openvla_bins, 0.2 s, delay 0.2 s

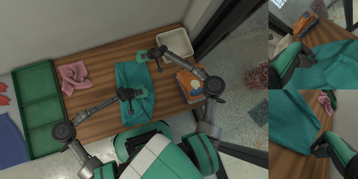R 45 -189 1181, 0 -9 100, -98 20 2, 0, tips 9 41 124, 17 51 125, 6 45 63, -10 42 56, -22 42 51. L 54 43 1126, 5 16 99, -96 27 1, 0, tips 16 -39 126, 18 -53 126, 6 -45 63, -10 -42 56, -22 -42 51. Base. Camera 1164, 0 -17 -99

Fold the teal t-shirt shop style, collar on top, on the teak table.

122 129 124 131 140 131 0 128 128 128 128 128 128 128 128 128 128 128 128 128 128 128 118 139 122 132 130 105 1 128 128 128 128 128 128 128 128 128 128 128 128 128 128 128 128 128 128
